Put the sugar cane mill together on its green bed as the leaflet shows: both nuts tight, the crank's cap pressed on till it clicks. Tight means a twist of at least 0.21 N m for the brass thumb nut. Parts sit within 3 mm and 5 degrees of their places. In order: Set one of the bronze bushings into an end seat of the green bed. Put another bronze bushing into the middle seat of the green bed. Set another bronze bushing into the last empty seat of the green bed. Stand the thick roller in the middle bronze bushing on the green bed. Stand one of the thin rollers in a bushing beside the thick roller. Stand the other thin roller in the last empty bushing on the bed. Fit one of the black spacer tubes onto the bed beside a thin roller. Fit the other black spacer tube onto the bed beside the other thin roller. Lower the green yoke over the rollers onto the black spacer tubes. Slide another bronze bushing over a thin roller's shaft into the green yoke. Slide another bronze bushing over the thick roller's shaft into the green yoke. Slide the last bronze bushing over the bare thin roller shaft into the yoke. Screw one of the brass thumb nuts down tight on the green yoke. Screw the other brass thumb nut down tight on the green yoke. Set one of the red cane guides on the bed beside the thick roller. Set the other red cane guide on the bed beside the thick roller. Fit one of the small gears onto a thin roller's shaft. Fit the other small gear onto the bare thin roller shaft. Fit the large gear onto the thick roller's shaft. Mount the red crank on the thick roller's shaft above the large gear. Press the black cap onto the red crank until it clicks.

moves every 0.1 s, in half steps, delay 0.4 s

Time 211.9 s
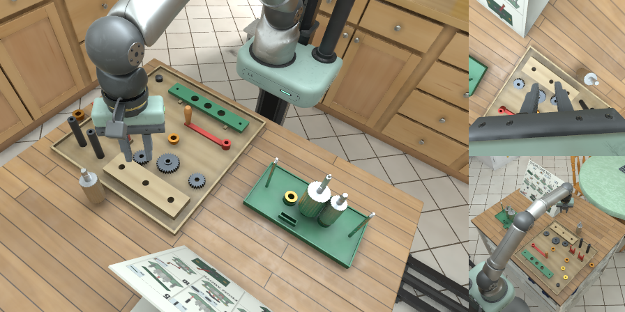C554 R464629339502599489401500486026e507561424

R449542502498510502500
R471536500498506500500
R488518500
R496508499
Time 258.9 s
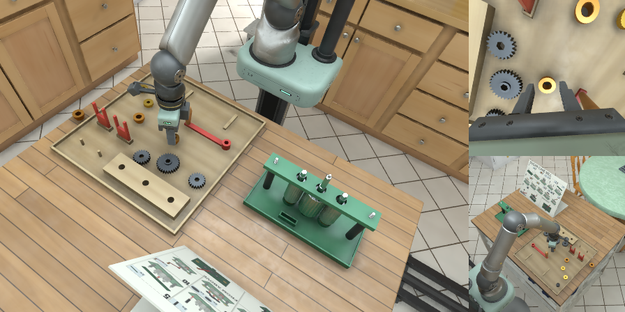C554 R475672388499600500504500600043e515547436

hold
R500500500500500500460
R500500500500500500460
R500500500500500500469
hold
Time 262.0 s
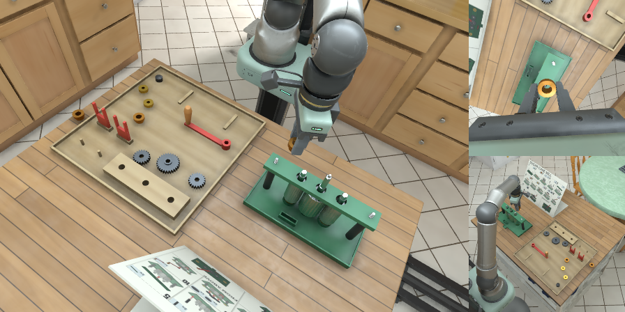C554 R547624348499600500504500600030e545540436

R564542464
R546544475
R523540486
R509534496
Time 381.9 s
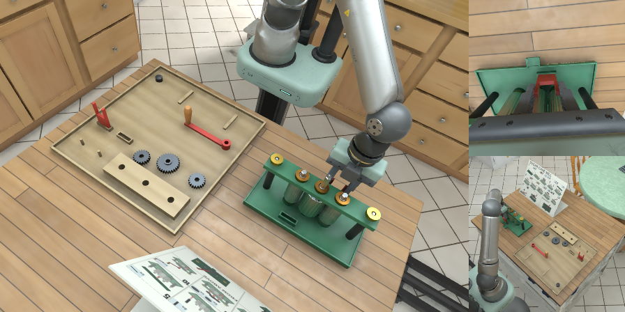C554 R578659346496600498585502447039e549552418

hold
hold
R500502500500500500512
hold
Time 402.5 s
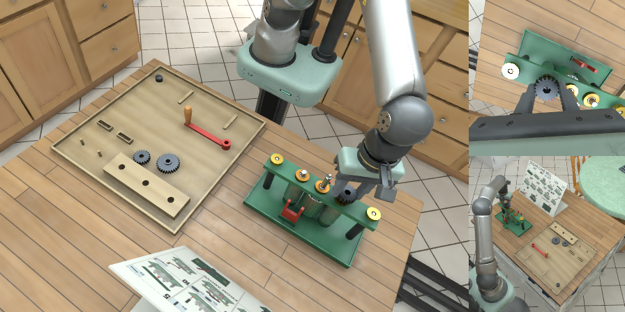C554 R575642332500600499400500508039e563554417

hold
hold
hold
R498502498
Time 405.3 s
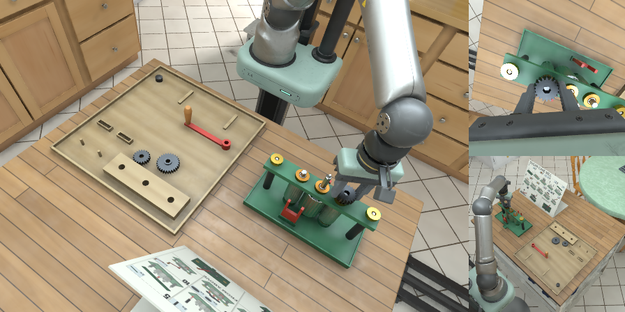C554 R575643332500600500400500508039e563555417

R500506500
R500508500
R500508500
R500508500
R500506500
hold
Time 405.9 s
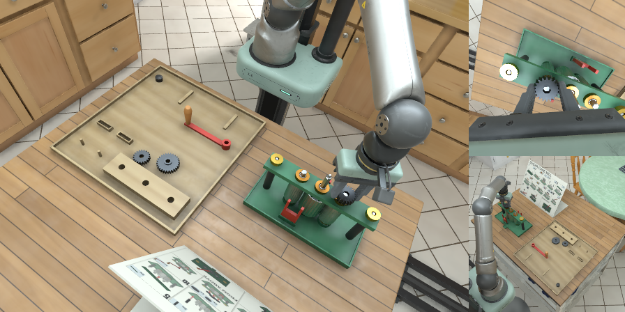C554 R575644332500600500400500508039e563555417

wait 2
R500502498500492500500
R500500498500484500500
R500500500500482500500
R500500500500484500500
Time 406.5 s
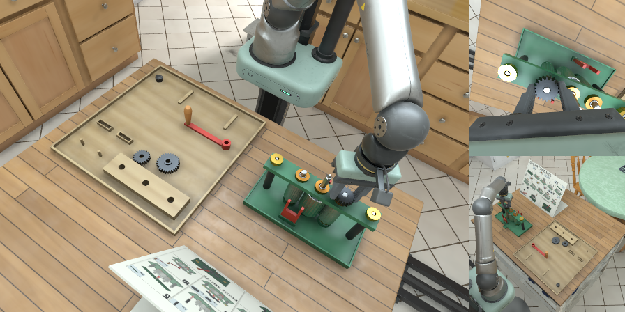C554 R575645332500600500400500508039e563555417

R500500500500494500500
R500500500500506500500
R500500500500508500500
hold
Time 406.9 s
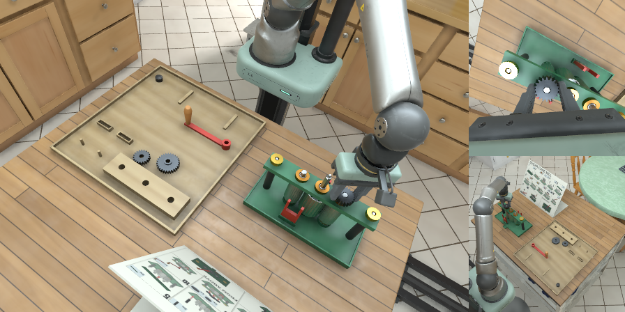C554 R575645332500600500400500499039e562555416

hold
R500500500500500500511
hold
hold
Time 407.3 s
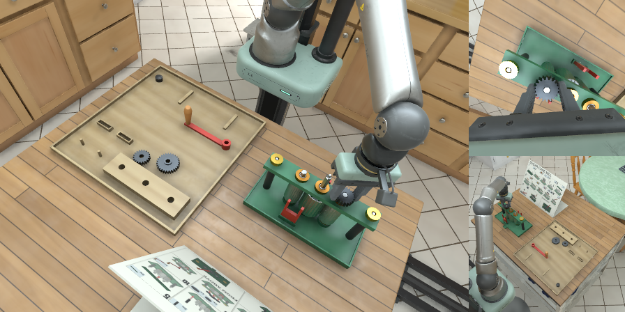C554 R575645332500600500400500500039e562555416

hold
hold
hold
R498472502
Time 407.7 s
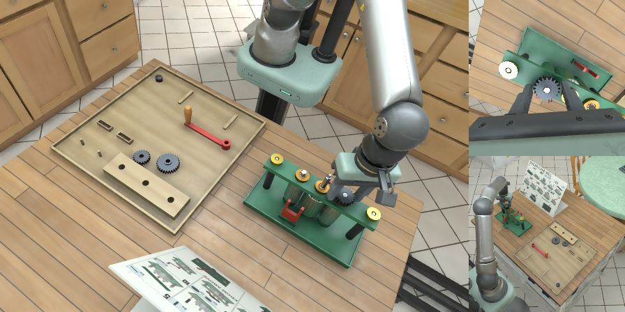C554 R575645332500600500400500500050e562555416

R491442502500502500500
R472426509
R450430516500504500500
R425456526500506500500
R410484531500508500500
R402498531502508500500
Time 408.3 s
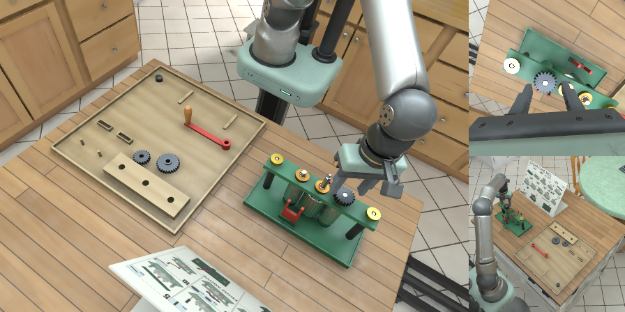C554 R573637333500600500400500501050e562553418

R402500531502508500500
R402500531500508500500
R402504533500508500500
R404516532500508500500
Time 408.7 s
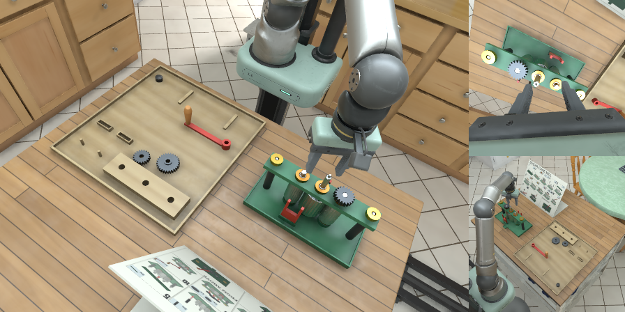C554 R556629339500600500400500506050e555547425

R408528530500508500500
R411536529500508500500
R411540529500508500500
R409542529502508502500
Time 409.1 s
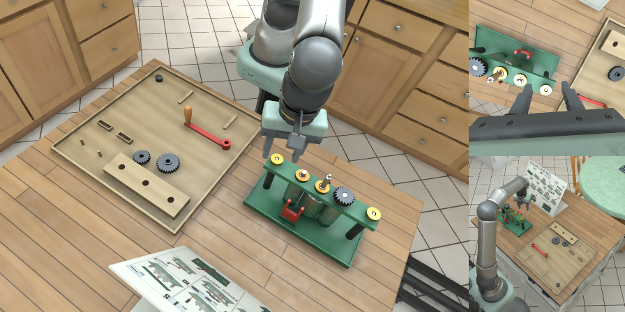C554 R534630346500600500401500511050e548543430

R410542531500508502500e475508491
R412542529500508500500
R412542529500508500500
R409544529500508500500
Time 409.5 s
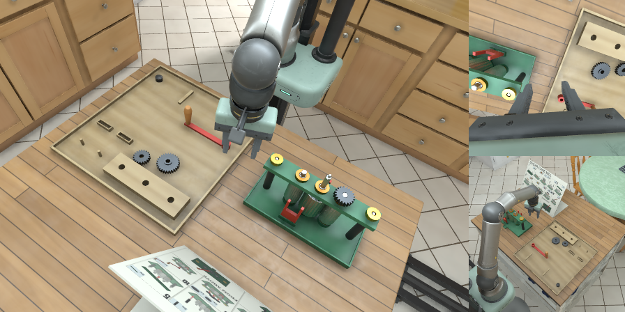C554 R514638352500600500402500518050e541543431

R410542531500508500500
R411542529500508500500
R411542529500508502500
R411542529500506502500
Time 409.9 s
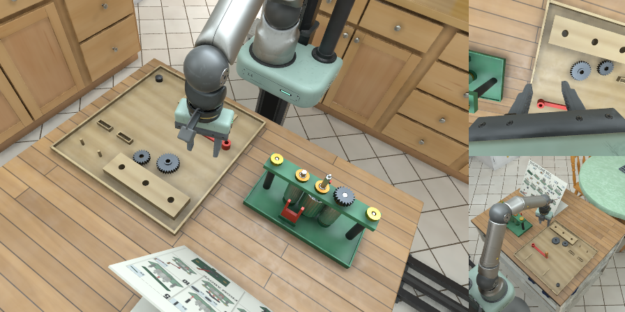C554 R494647359500600500403500524050e534545429

R412542529500506500500
R419542527500508500500
R430542525500506500500
R452540517500504502500
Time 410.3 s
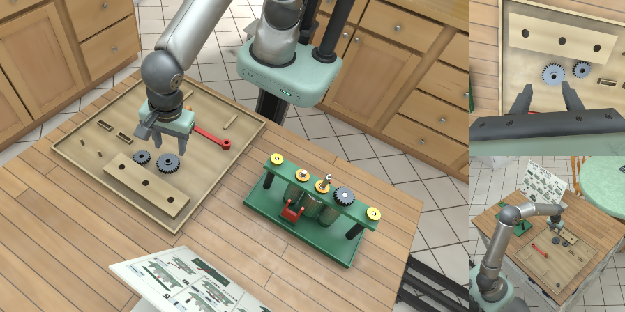C554 R474657366500600500404500529050e524550426

R472536509
R489520502
hold
hold
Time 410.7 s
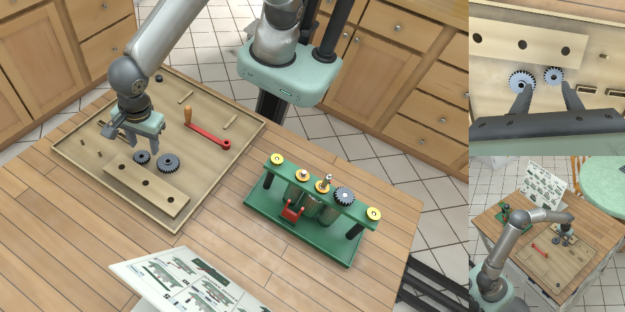C554 R458666371500600500406500534050e513557424

hold
R500522500
R500542500
R500542500
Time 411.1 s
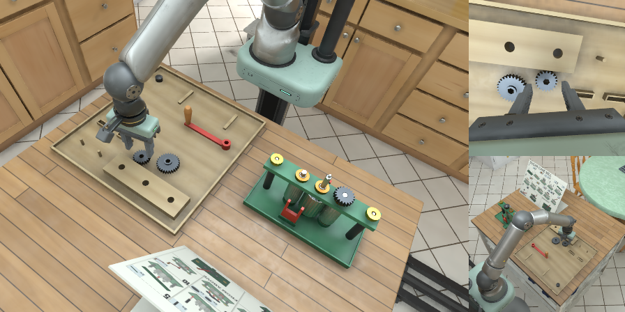C554 R455670372500600500406500534050e510560423

R500526500
R502512500
hold
R500500500
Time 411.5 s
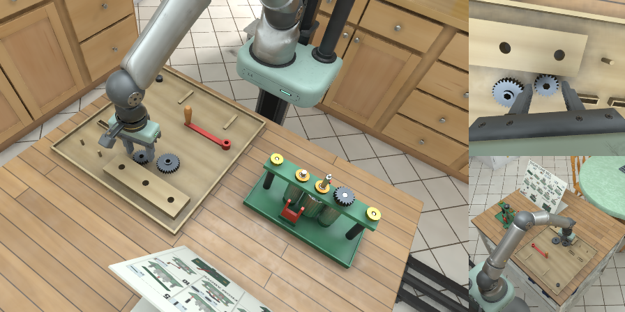C554 R455675372500600500406500534050e509562421

hold
hold
hold
R500500500500500498460
R500500500500500498460
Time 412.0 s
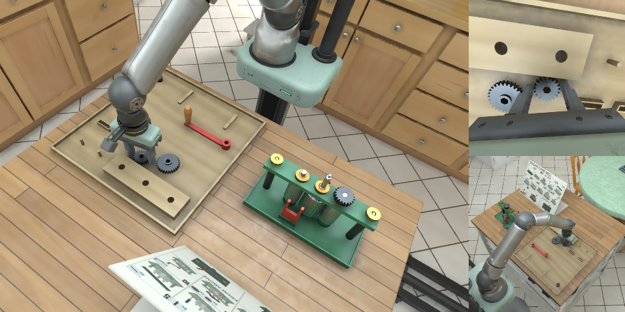C554 R456678372500600500406500534050e508563420

R500500500500500500461
hold
hold
hold
R509472498500504500500
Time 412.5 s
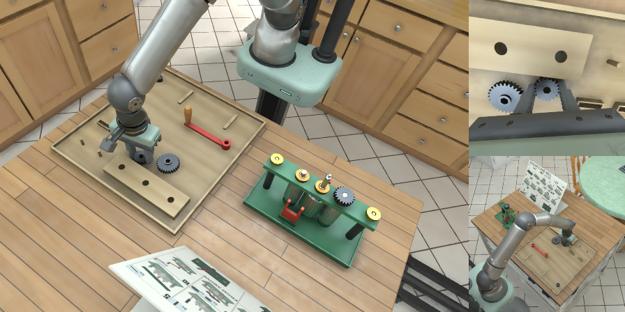C554 R455678372500600500406500534039e507564420

R522442494500510500500
R541424488500518500500
R558422483500524500500
R567420481500528500500
R571418484500530500500e564460517
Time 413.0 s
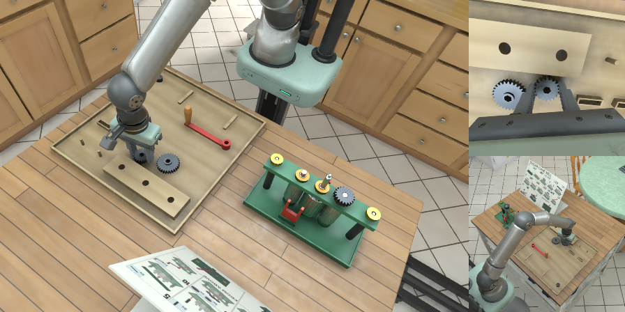C554 R457674371500600500407500536039e509562421

R569420483500530500500
R569422481500530500500
R569424481502530498500
R573430480502530498500
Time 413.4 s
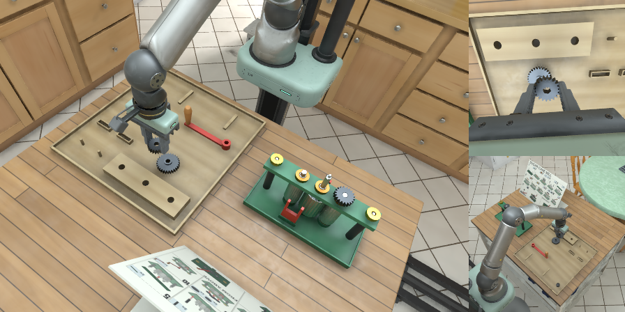C554 R470657368500600500415500553039e520552425

R578452479500532500500
R582476478500534500500
R584492476500536500500
R586498477500536500500
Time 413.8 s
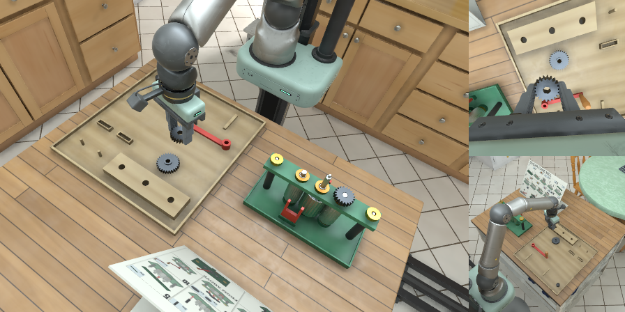C554 R485640364500600500430500571039e533545430

R586500477500536498500
R586500477500536498500
R586498477500538500500
R586498477500538500500
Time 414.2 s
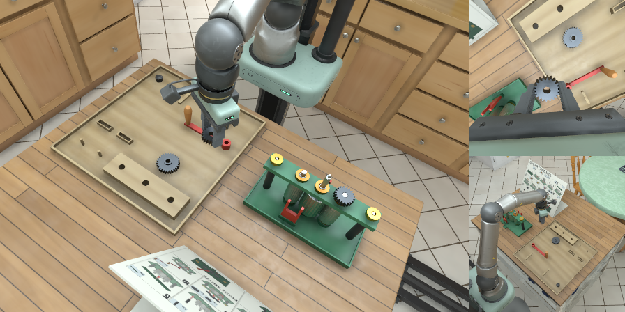C554 R504635359499600500451499587039e542542433

R586500477500536500500
R586500477500536500500
R588500479500536500500
R584500478500536500500
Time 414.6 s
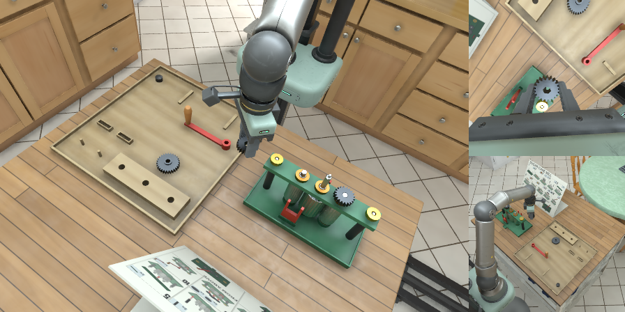C554 R523634354500600501478499598039e550542432

R578506479500534498500e541514488
R565516482500530498500
R539524489498516500500
R513528496
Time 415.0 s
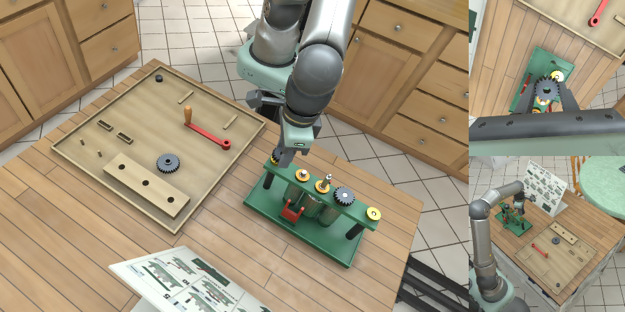C554 R542635349500600501506499600039e558543431

R504518499500500500500
hold
R500500500
hold
